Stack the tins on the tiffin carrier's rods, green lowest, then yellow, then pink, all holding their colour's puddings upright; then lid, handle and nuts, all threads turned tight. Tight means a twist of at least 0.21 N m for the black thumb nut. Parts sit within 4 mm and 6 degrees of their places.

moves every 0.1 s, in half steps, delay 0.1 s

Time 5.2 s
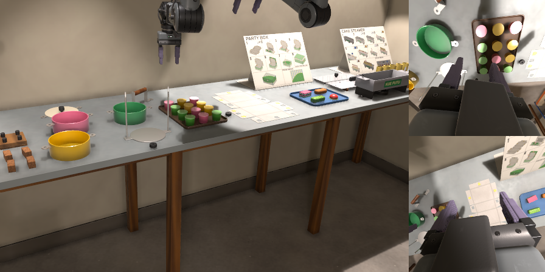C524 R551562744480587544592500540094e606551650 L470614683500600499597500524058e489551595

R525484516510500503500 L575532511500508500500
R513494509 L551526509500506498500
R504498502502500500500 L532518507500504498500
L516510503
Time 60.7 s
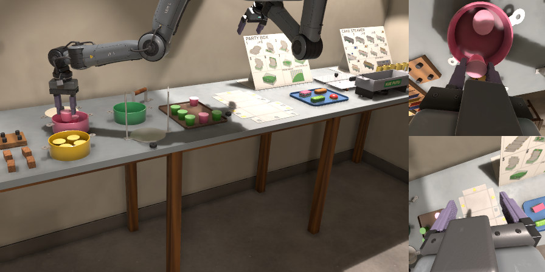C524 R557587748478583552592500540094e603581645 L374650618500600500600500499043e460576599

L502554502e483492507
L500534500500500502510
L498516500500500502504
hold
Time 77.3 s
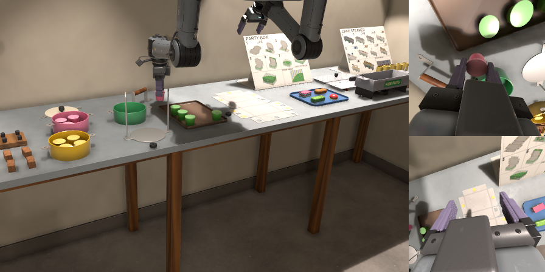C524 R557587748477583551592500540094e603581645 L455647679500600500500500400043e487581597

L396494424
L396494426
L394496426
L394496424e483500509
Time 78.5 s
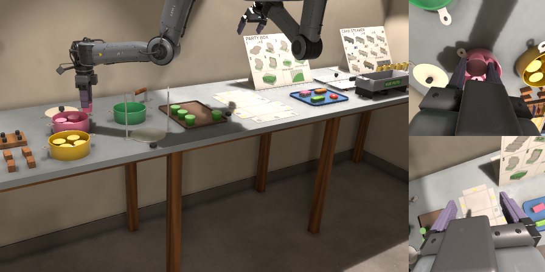C524 R557587748477583552592500540094e603581645 L389645630500600500500500400043e467578597

L483502488
hold
hold
L500500500
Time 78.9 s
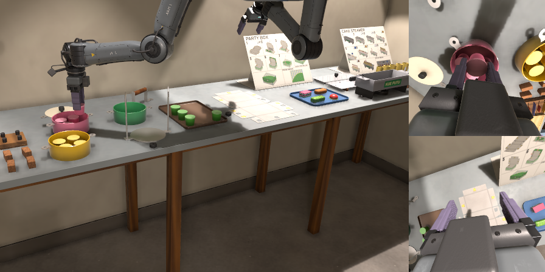C524 R557587748478583552592500540094e603581645 L384645627500600500500500400043e463577596

hold
L500510500
L500530500
L498550500
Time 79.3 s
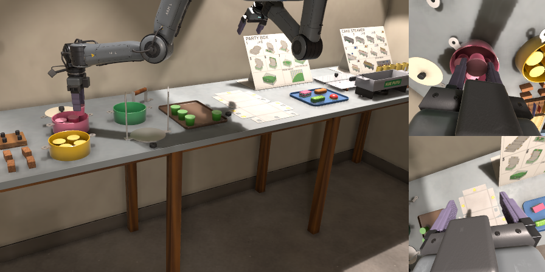C524 R557587748478583552592500540094e603581645 L384647627500600500500500400043e463577595

L498564500
L500562498e483492490
L500546498e490496497
L500526502500500500510
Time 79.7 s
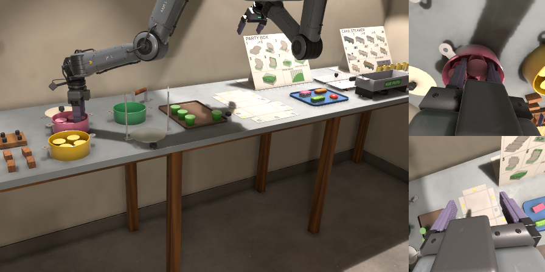C524 R557587748478583552592500540094e603581645 L384660627500600500500500400043e459575592

L500508500500500500504
hold
hold
L500500500
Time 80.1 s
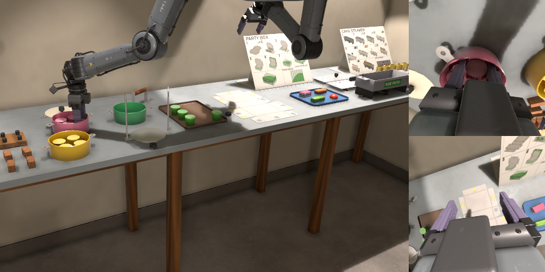C524 R557587748478583551592500540094e603581645 L384662627500600500500500400047e458575592

hold
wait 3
L500474500
L504446504500500500511
L520428522
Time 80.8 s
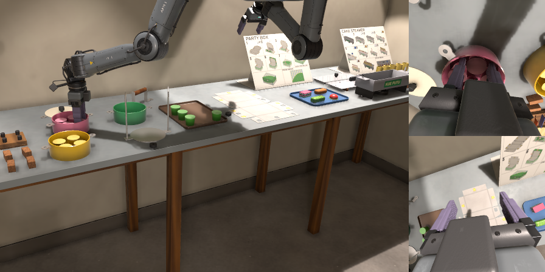C524 R557587748478583552592500540094e603581645 L384658627500600500500500400047e459575592

L542424544500496500500
L568444566500492500500
L587474584500488498500
L596494591500482498500
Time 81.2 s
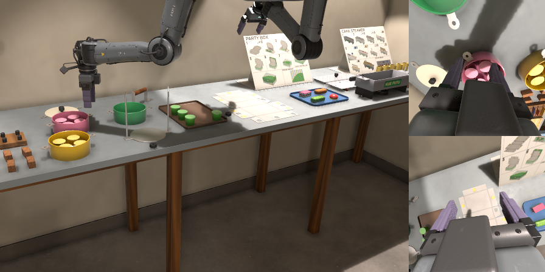C524 R557587748478583552592500540094e603581645 L394645638499600500504500400058e470579597

L600500591500478500500
L605502586500476500500
L610504576500476498500
L614504569500476498500
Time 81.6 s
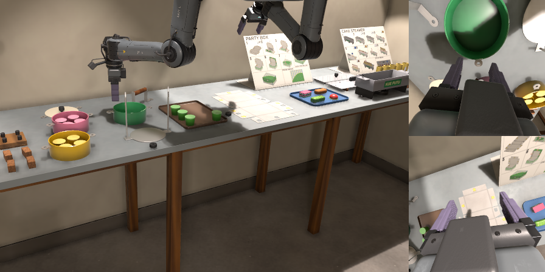C524 R557587748478583552592500540094e603581645 L417645658500600500521500402058e481581599

L617504559500476500500
L622504547500476500500
L625504539500476500500
L625506534500478498500
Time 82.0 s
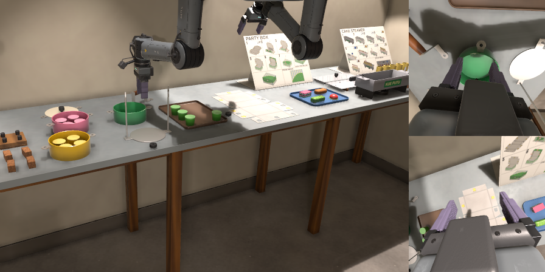C524 R557587748478583551592500540094e603581645 L443645670499600500539500408058e489581594

L624508529500478498500
L608514526502480500500
L587520520502482500500
L555526511500488498500
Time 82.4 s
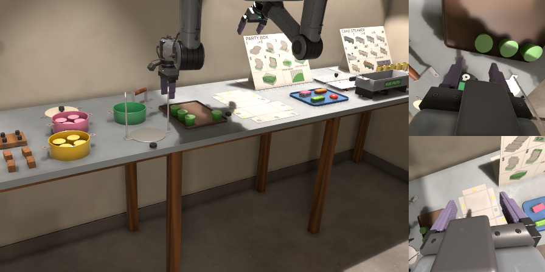C524 R557587748478583552592500540094e603581645 L469648676499600500553501415058e490581589

L532526507500494498500
L514516505
hold
L498500500
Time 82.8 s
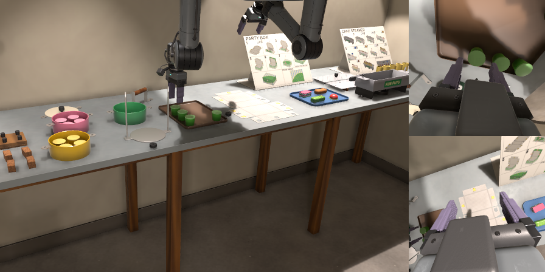C524 R557587748478583552592500540094e603581645 L475652678500600500557500418058e489581590

hold
hold
hold
L502510502
L504524502
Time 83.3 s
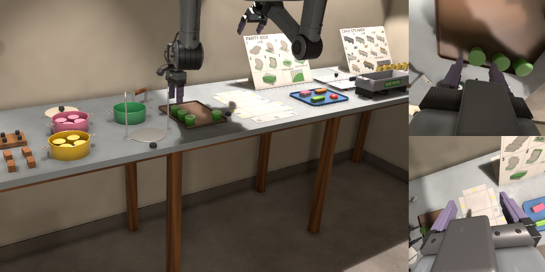C524 R557587748478583552592500540094e603581645 L475652678500600500557500418058e490581590

L504536502e503500510
L502540502
L502532500
L500520500
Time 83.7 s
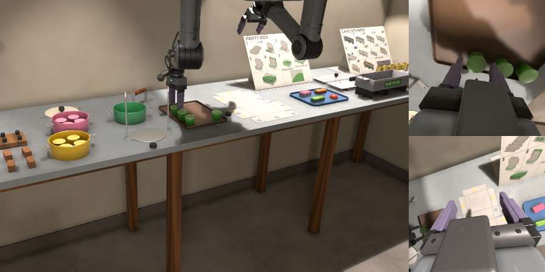C524 R557587748478583552592500540094e603581645 L476659678500600500557500418058e490581592

L500510500
hold
hold
L500500500500498500482
